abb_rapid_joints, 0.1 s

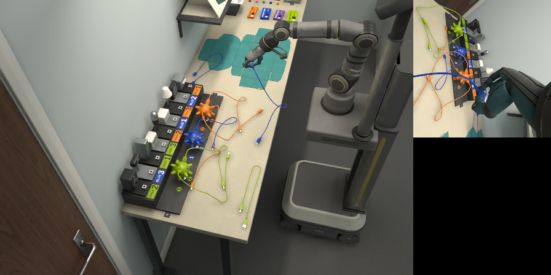R joints 25 -17 33 109 14 45 -36, 448 96 328, 17 -25 -95, 84 55 0, 6, tips 15 26 90, 15 51 91, 6 38 53. Torso joints 575. Base. Camera 175 1431 1491, 23 -60 -77, -96 -28 -7
MoveAbsJ [24.7,-16.6,32.6,109.4,14.0,44.6,-35.6], vmax, fine, tool0;
g_MoveTo 5.7;
Set_thumb [14.7,25.8,90.4];
Set_index [15.1,50.7,90.9];
Set_middle [5.6,37.5,52.8];
Set_torso [575.5];
Set_base [0.0,0.0,0.0];

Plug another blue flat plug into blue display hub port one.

MoveAbsJ [34.1,-15.5,38.8,98.5,1.6,53.6,-15.6], vmax, fine, tool0;
g_MoveTo 0.0;
Set_thumb [15.3,29.4,89.3];
Set_index [15.6,46.9,89.1];
Set_middle [5.6,37.5,52.7];
Set_base [-0.2,0.0,0.0];
